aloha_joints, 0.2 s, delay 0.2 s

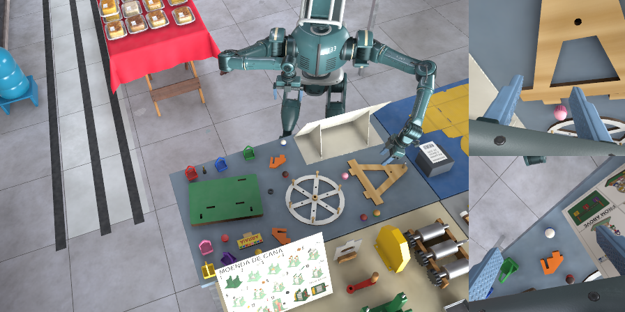R joints 108 42 -85 124 -69 96 -96, 329 -127 259, 0 0 -100, 0 100 0, 110. L joints 102 57 -121 76 -54 64 98, 519 343 88, 4 -39 -92, 100 5 2, 55. Torso joints 332. Base. Camera 1723 -17 1631, -58 -18 -79, -18 98 -9
[1.774, 0.999, -2.118, 1.328, -0.941, 1.123, 1.713, 0.50, 1.892, 0.733, -1.477, 2.172, -1.198, 1.684, -1.669, 1.00, 0.332, 0.000, 0.000, 0.000]

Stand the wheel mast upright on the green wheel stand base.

[1.754, 0.990, -2.117, 1.302, -0.920, 1.121, 1.736, 0.50, 1.891, 0.732, -1.477, 2.172, -1.198, 1.684, -1.669, 1.00, 0.332, 0.000, 0.000, 0.000]
